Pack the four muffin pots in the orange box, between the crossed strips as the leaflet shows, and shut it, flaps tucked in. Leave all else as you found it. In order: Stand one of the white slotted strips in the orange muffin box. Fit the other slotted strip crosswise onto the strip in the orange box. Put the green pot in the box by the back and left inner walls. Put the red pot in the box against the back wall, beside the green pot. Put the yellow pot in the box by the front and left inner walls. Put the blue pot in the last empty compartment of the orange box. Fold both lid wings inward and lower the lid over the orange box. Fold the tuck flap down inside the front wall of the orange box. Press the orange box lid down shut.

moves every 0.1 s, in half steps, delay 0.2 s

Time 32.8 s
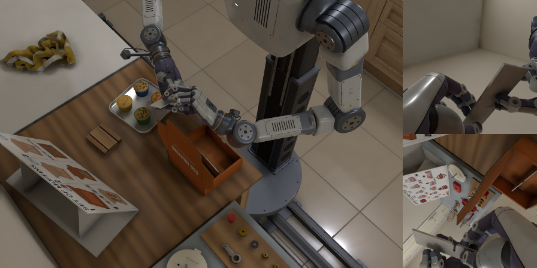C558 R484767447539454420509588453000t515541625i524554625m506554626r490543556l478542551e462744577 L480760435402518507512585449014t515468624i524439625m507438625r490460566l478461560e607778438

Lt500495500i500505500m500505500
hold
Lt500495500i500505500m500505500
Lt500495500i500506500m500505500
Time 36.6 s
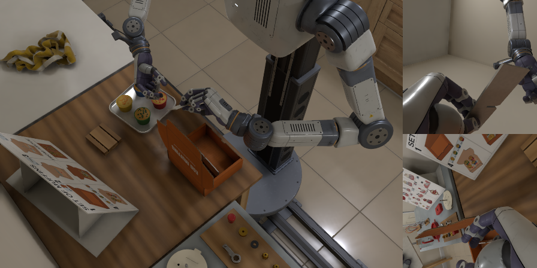C558 R471784465575497434453568443025t515527625i524566625m506566625r490540566l479539560e467740585 L493767436409540512522569431000t515460624i524447626m506446625r490458556l478458551e621770418

R483520508496478563500 L516530503476508474500
R483520508497476562500 L518532503479506473500
R485520508497474560500 L518536503481502472500
R487522509499474560500 L520538504479500471500
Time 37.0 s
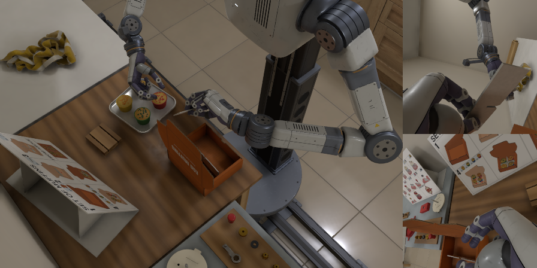C558 R467789466578529445438542434025t515527625i524566625m506566625r490540566l479539560e464738584 L496773436418556509528553420000t515460624i524447626m506446625r490458556l478458551e621763403

R487522509499474560500 L520540504479498471500
R487522509499474560500 L522542504481496472500
R487524509499472560500 L524546505483490472500
R489526509502472559500 L526548505483486474500
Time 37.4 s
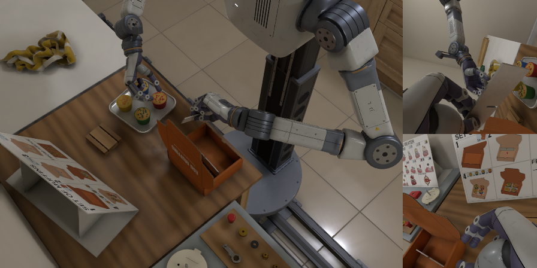C558 R464795469568560458439515422025t515527625i524566625m506566625r490540566l479539560e462736584 L500781437430572501536535413000t515460624i524447626m506446625r490458556l478458551e620761400

R487526509502472559500 L526550503483484474500
R487526509503470559500 L524552503484482477500
R489526509504470557500 L519556499487480480500
R489528509506470558500 L509560496490482485500e505520554
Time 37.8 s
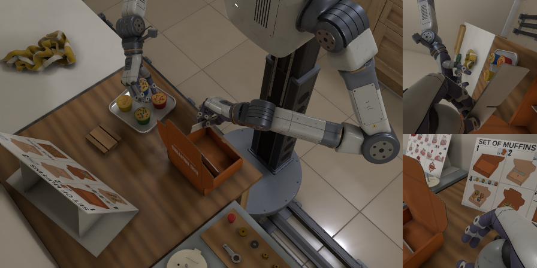C558 R461800470549581468452495413025t515527625i524566625m506566625r490540566l479539560e461735584 L505790437443582488546520414000t515460624i524447626m506446625r490458556l478458551e621765406

R488532511506470558500 L496560491495490490500e496514534
R486532511508468559500 L486556485497496497500e488510511
R488534511510468557500 L479552479e484506497
R489536509510468557500 L479552479
